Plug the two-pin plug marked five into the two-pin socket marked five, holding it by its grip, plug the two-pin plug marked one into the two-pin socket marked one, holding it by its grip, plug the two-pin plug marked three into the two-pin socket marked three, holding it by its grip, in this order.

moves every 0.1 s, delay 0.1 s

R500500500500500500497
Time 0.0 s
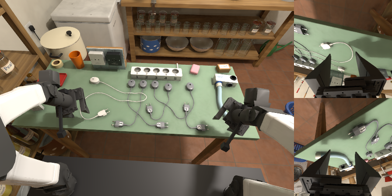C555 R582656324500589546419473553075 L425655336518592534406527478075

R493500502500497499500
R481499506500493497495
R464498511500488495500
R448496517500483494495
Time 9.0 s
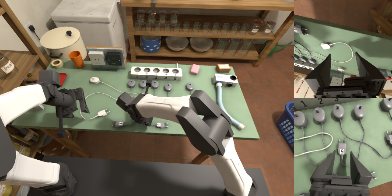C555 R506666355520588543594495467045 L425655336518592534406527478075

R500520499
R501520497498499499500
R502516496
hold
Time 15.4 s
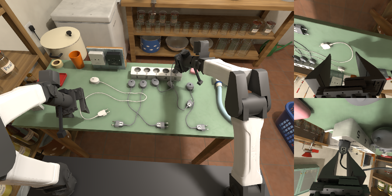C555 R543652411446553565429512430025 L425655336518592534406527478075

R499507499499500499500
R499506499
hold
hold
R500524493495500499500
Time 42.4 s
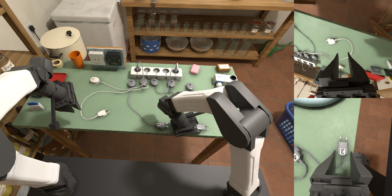C555 R564669323547588493503491400046 L426642334520595525409528468029

R497512502
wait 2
R498512502500501503460
R497512502500501503460
R497512503500501503460
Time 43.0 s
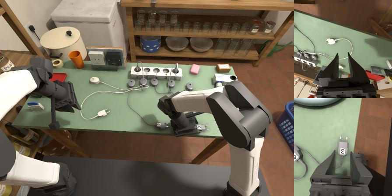C555 R564669323547588493503490401033 L426642334520595525409528468029

R498512502500501503474
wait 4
R509504503501501503500
R521493504502501503500
R533478506503501502500
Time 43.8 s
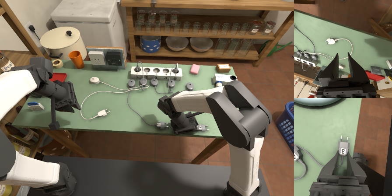C555 R565668323546588492503490401025 L426642334520595525409528468029

R534462511504501502500
R519450521507502503500
R501447527509506505500
R483458534514515510500
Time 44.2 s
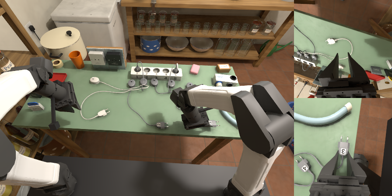C555 R574656327544590495500494400025 L426642334520595525409528468029

R471473537520523517500
R464485537523529522500
R463493536523531525500
R462497535521531527500
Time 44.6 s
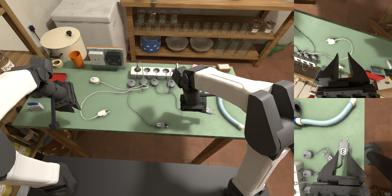C555 R564647339525597507473513405025 L426642334520595525409528468029

R461498536520530528500
R461498536519529529500
R460497537518528531500
R460495537516527533500
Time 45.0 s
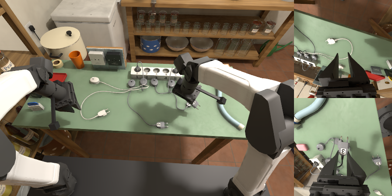C555 R551647350498597525436518425025 L426642334520595525409528468029

R460494536515525535500
R460495536513522536500
R459496538511520537500
R459494539510518538500
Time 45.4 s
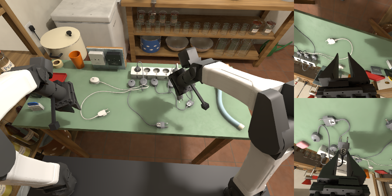C555 R537647362470584544414496449025 L426642334520595525409528468029

R459493540508515538500
R461494546506511537500
R466495553504508533500
R480498557502505522500
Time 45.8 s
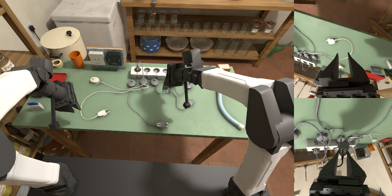C555 R523644377446560559416461462025 L426642334520595525409528468029

R493497560501502512500
R500495561
R503495559502500502500
R501496550506497497500
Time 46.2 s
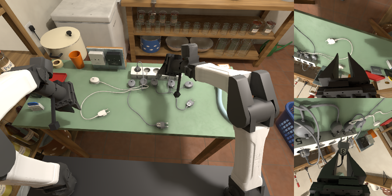C555 R519644397439551561421450464025 L426642334520595525409528468029

R499497541511492491500
R495497529520484482500
R493496522528478475500
R490496514528479475500
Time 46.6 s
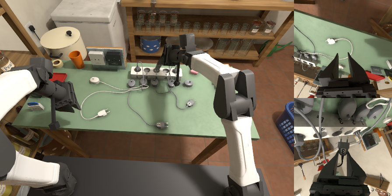C555 R519644410439551561421467449025 L426642334520595525409528468029

R489499509522483480500
R491505504513490488500
R494505502507495494500
R496506502
